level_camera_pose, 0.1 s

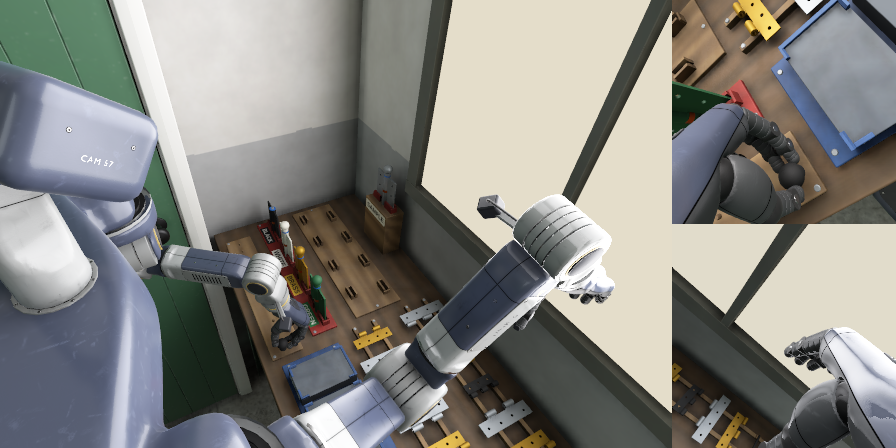R 314 491 377, 0 100 0, 83 0 55, 96, tips 15 -12 123, 21 106 124, 4 106 125, -13 107 122, -28 104 102. L -125 853 544, -37 91 -17, -83 -40 -39, 19, tips 15 -28 124, 25 -61 126, 6 -62 125, -10 -42 57, -22 -42 51. Base. Camera 1749, 0 66 75, 100 0 0
R579623344500600500583500555096t500500500i500500500m500500500r500500500l500500500 L469713386463591483417460461019t500500500i500500500m500500500r500500500l500500500 B500500500

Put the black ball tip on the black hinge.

L468707388464591482419459457004t502486496i498508497m500504498r500499499
